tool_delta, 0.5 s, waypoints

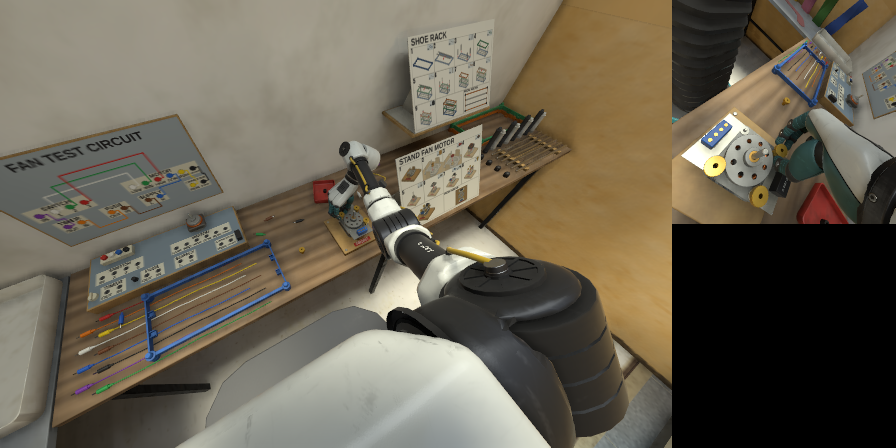R 21 661 510, 1 100 -1, -81 0 -58, 15, tips 15 32 123, 24 62 125, 6 62 125, -10 40 66, -22 39 59. Base. Head -29 55. Camera 1553, 0 82 57, 100 0 0

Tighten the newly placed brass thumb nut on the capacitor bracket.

R502501500499500619485t503527489i498485494m499487493r500500495l501501495 B500500500
